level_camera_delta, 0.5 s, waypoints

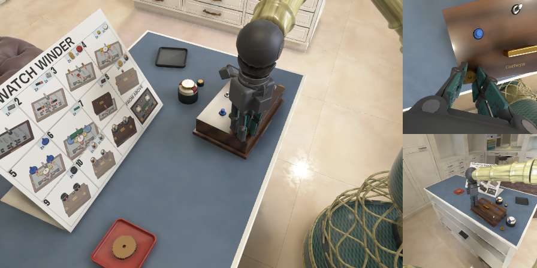R 118 570 514, 0 100 -1, 87 1 49, 22. Base. Camera 653, 2 76 65, 100 -3 0

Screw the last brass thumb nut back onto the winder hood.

R500497501500502500514 B499500500
